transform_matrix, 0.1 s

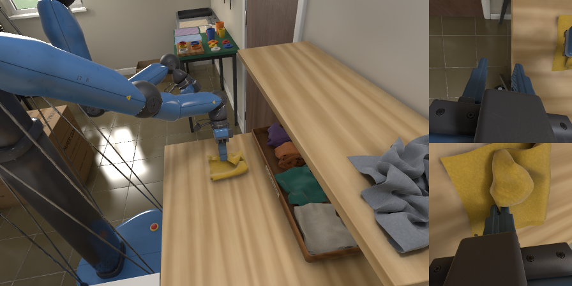R 493 64 27, 0 -41 -91, 0 -91 41, 3. L 445 272 139, 46 -9 -88, -18 -98 0, 38. Base. Camera 417 -598 668, 5 76 -65, 99 -13 -8
right matrix: 1.000 0.002 -0.001 0.493 0.001 -0.913 -0.407 0.064 -0.002 0.407 -0.913 0.027; gripper: 0.003
left matrix: 0.868 -0.175 0.464 0.445 -0.152 -0.985 -0.087 0.272 0.472 0.005 -0.881 0.139; gripper: 0.038
base: 0.000 0.000 0.000

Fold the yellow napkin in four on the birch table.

right matrix: 1.000 0.003 -0.002 0.492 0.001 -0.914 -0.407 0.063 -0.003 0.407 -0.914 0.026; gripper: 0.002
left matrix: 0.868 -0.175 0.465 0.444 -0.153 -0.985 -0.086 0.271 0.472 0.004 -0.881 0.140
